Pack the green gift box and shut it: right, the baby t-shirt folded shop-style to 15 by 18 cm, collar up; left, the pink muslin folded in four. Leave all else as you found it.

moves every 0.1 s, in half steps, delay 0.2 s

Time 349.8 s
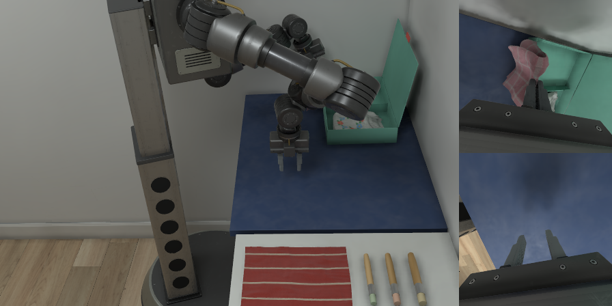C536 R523758583500599510600500492041e556665528 L561746705540592500591460492003e469724691

L527514498
L527516498502500504500
L530516498500500506500
L525518499
L521516498500500503500
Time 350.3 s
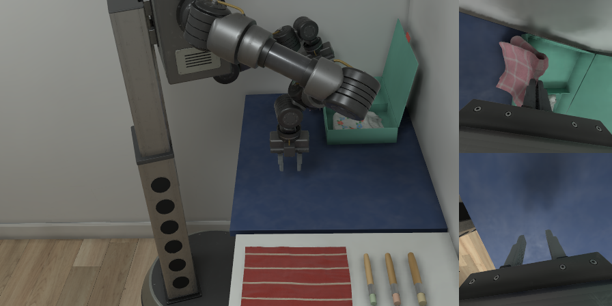C536 R523758583500599510600500492041e556665528 L569750704536593500593464492003e476722692

L514512497
L510504498
hold
L501500501
hold
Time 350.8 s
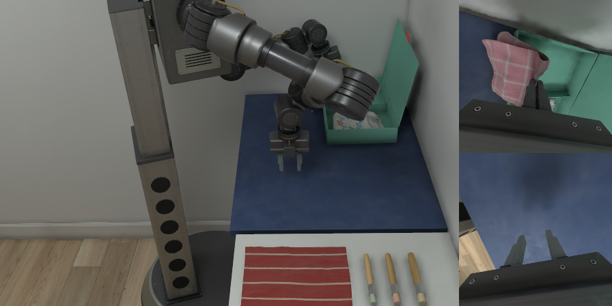C536 R523758583500599510600500492041e556665528 L574754704533594501594467492003e481720693

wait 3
L501502499500498503500
L504506498
L508510500500500503500
L513514498500500503500
L518516498500500503500
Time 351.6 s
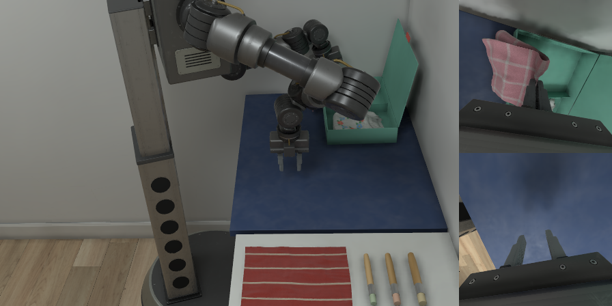C536 R523758583500599510600500492041e556665528 L574754704532595501594468492003e482720693

L518518498500500503500
L520520499500500503500
L521518498502500504500
L521518498
L521518498500500503500
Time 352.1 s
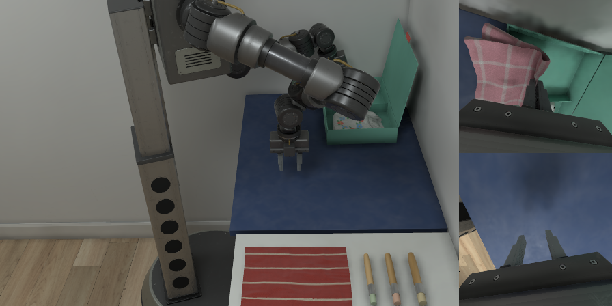C536 R523758583500599510600500492041e556665528 L579759703529596501595471492003e488717693

L521518498499500504500
L524516498
L524516498500500503500
L524516498502500504500
L525516496502500504500
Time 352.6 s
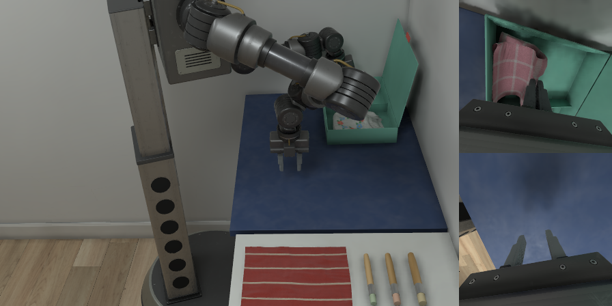C536 R523758583501599510600500492041e556665528 L584763703526596501596474492003e493714693

L525514496500500503500
L524512498500500503500
L523510499500500503500
L524510498500500503500
L524510498500500503500
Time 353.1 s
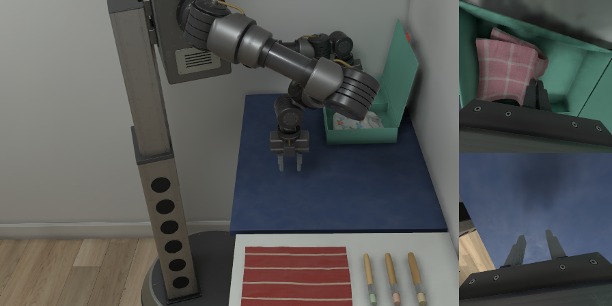C536 R523758583500599510600500492041e556665528 L591767702523597502597477492003e501709693

L525508499500500503500
L525506499
L524506498500498503500
L523506499
L523504499
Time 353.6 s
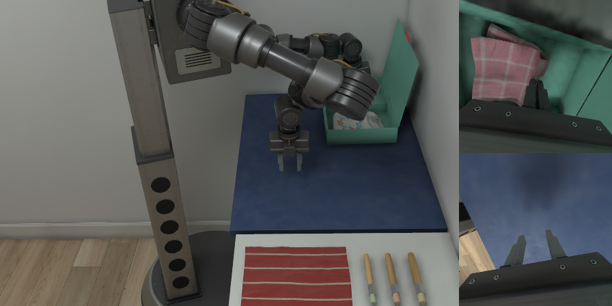C536 R523758583500599510600500492041e556665528 L597770702521598502598480492003e510702693

L520504499
L513502498
L507500498501502501500
hold
L503498500500500500500
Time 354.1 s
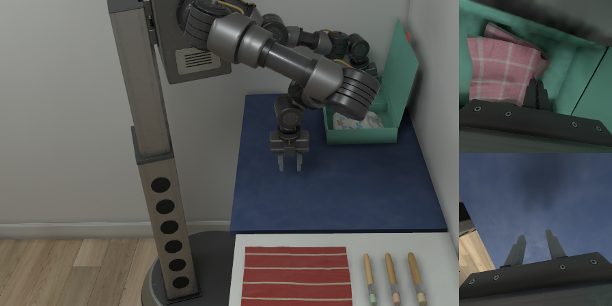C536 R523758583500599510600500492041e556665528 L602771701519598502598481493003e518693694

hold
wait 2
L499498501500500500508
L497496500500500500519
hold
L500496500
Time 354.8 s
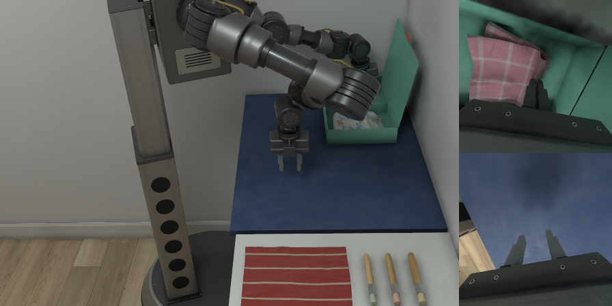C536 R523758583500599510600500492041e556665528 L603771701519598502598481492003e519692694

L500494500
L500494500
L500494500
L500490500
L500482500499500499500
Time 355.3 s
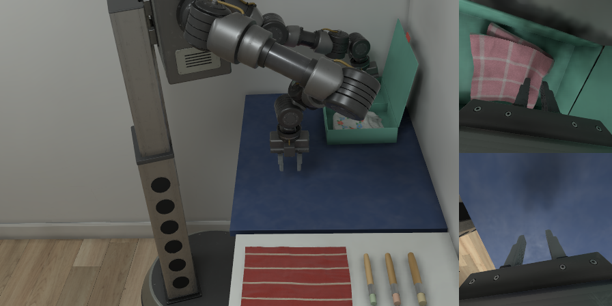C536 R523758583500599510600500492041e556665528 L603770701519598502598481492022e518693693

L499476501498500496500
L497468500498500496500
L496464499500500494503
L497462500500500492500
L497462500500500489500
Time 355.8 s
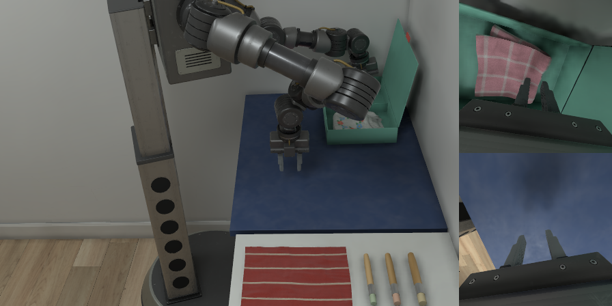C536 R523758583500599510600500492041e556665528 L603765701521598501597479492022e515697693

L497462497497500486500
L496462493497500486503
L497462492498500484500
L497460489498502484500
L494462486498502484500
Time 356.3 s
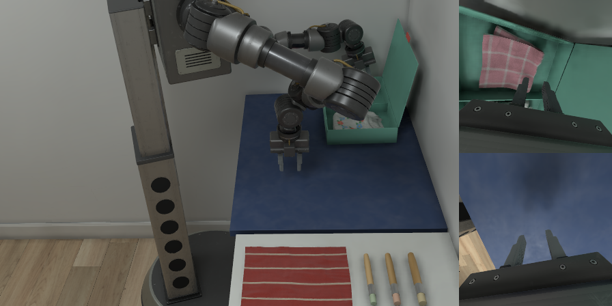C536 R523758583500599510600500492041e556665528 L602754700532595500594468493028e506705691

L492460485498500484503
L490460482497500486500
L490460482495500485500
L489460479497500483500
L489460479498500484503
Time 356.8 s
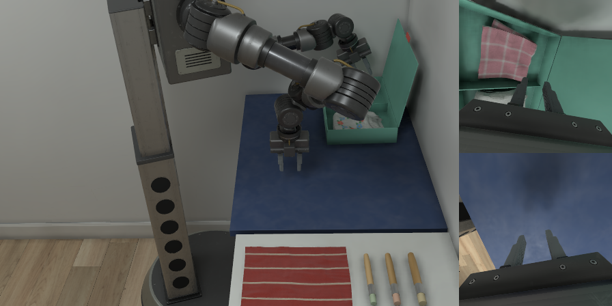C536 R523758583500599510600500492041e556665528 L600745697544590498590456493031e500709688

L489464479500500486500
L491468480498500487500
L492478485
L495486490498502496500
hold
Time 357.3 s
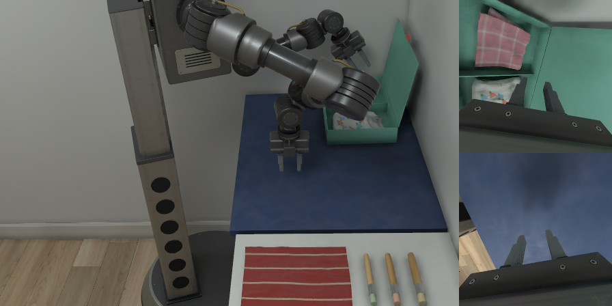C536 R523758583500599510600500492041e556665528 L597734691556583496583444494034e494714684

L500498500
hold
hold
hold
R500494500 L500496500
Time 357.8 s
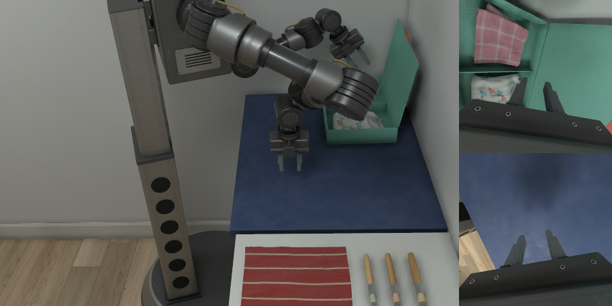C536 R523758583500599510600500492041e556665528 L597733690557582495582443494034e493714683

R500482500e500482500 L500484500e496486507
R500466500e500466500 L500466500e496468507
R499452501e501454501 L499450501e497456503
R497446500e503450503 L497446500e500456500
R500448500e503452503 L499448499e500456500
R500458500e500456500 L500458500e499458499
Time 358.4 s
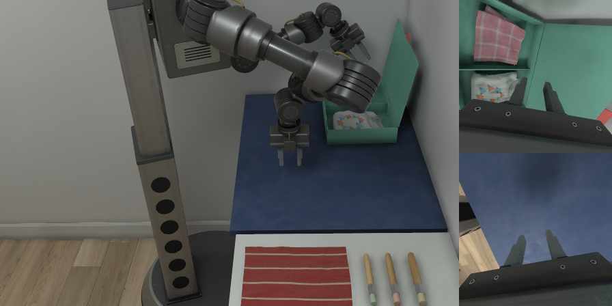C536 R523752583500599510600500492041e556659528 L597727691557582495582443493034e493708685

R500464500e499462499 L500462500e497458497
R500472500e494468497 L500474500e494462497
L500488500e496478499
Le497494500
hold
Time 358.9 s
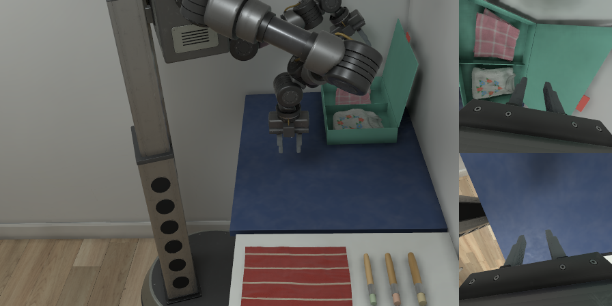C536 R523741583500599510600500492041e556648528 L597716690557582495582443494034e493697684

hold
hold
L500492497500498497500
L501482493
L504470487500500497500
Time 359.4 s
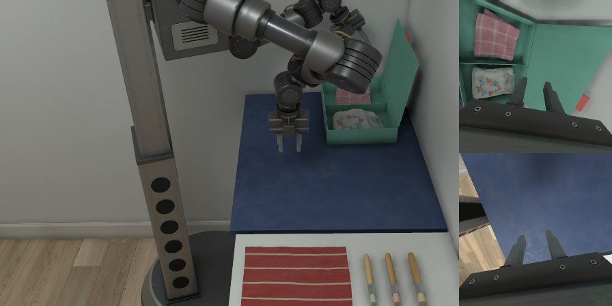C536 R523741583500599510600500492041e556648528 L597716690557582495582443494034e493697685

L511458483500500494500
R500500500 L516452480500500492500
L521450478500500492503
L525450477500500492500
L530456476500500492500
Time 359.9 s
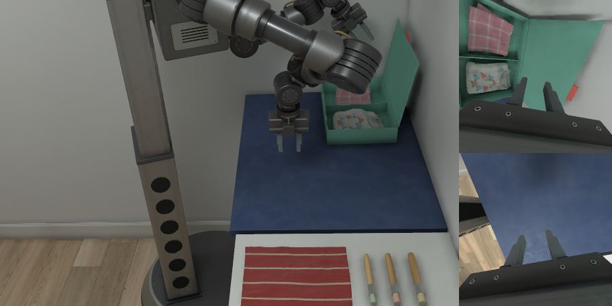C536 R523741583500599510600500492041e556648528 L599708687560580495579440494034e495695685

L535464478500500492500
L538472480498500493500
L543474480500500494500
L549478480500500494500
L552482483501500493500
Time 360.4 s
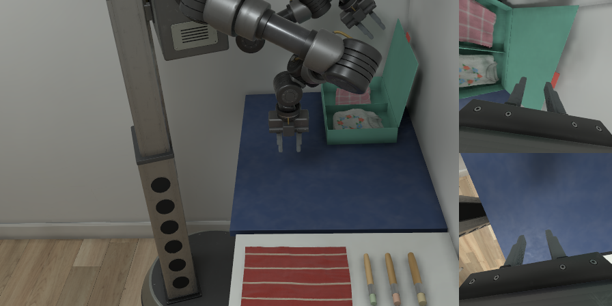C536 R523741583500599510600500492041e556648528 L607698681566575495575434495037e501691685

L548488487500500494500
L535492492498500496500
L522496494
L510498498500500497500
hold
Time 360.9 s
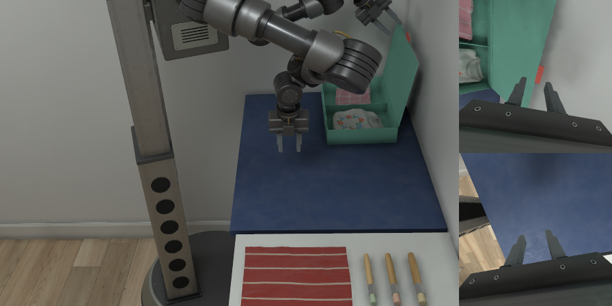C536 R523741583500599510600500492041e556648528 L619694677569572495572431495037e510684682

hold
hold
L500500500
L501500499
L504504498
L508508500
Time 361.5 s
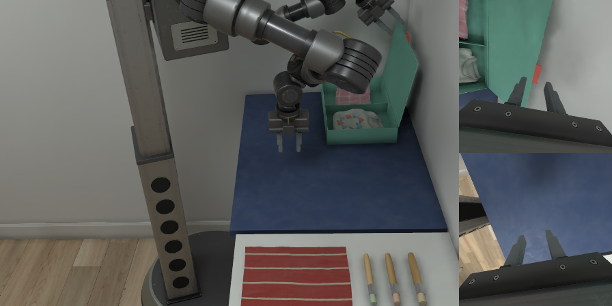C536 R523741583500599510600500492041e556648528 L620694677570571495571430495037e510684682

L513516501
L517522499
L521524498
L523524499501500501503
L523524499
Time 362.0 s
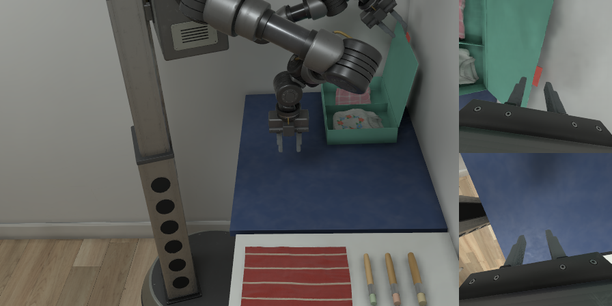C536 R523741583501599510600500492041e556648528 L622697677570572495571430495037e511683681

L521524498
L520524499
L517518499
L510512498
L501508499
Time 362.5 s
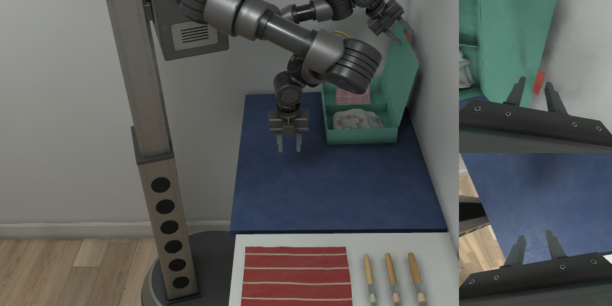C536 R523741583500599510600500492041e556648528 L629704676569572495572431494040e515678680

L496506502
L489506503500500500497
L484506502
L480504501e483520509
L477502501
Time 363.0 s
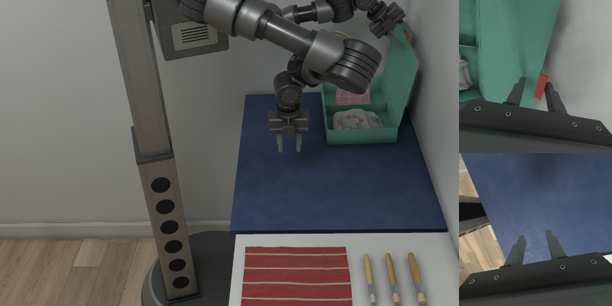C536 R523741583500599511600500492041e556648528 L629706676569572495572431494037e514679680

L473500502
L470498502
L466498504500502500496
L463496504
L462498503499500499495
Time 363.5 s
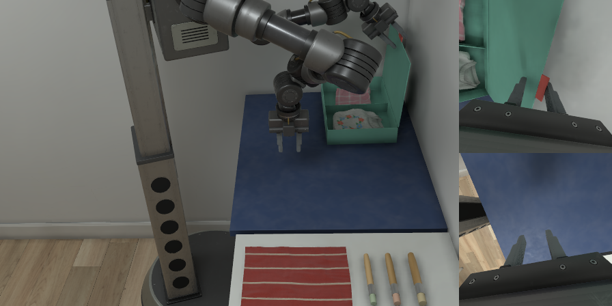C536 R523741583500599510600500492041e556648528 L623706677569572495572431494037e509685682

L462498503
L463500504e469524512
L466502504501500499500
L470502502500500497497
L475502501
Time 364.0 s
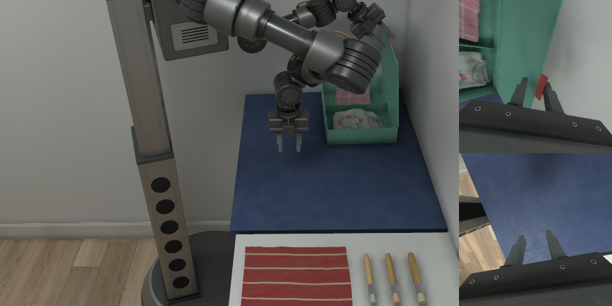C536 R523741583500599511600500492041e556648528 L613705677570571495571430494032e501691682

L480502501
hold
hold
hold
hold
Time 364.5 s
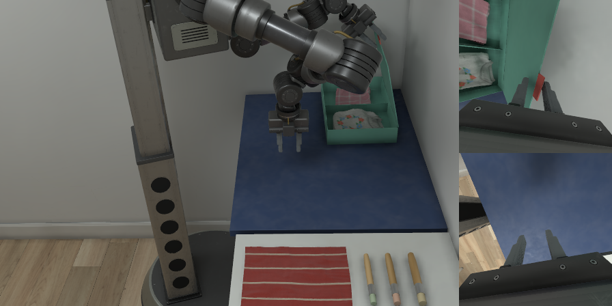C536 R523741583500599510600500492041e556648528 L607706678571570495570429494029e496695683

L493500502
L484502502500500500497
L476504502
L472504504500500497500
L466508504e464520512
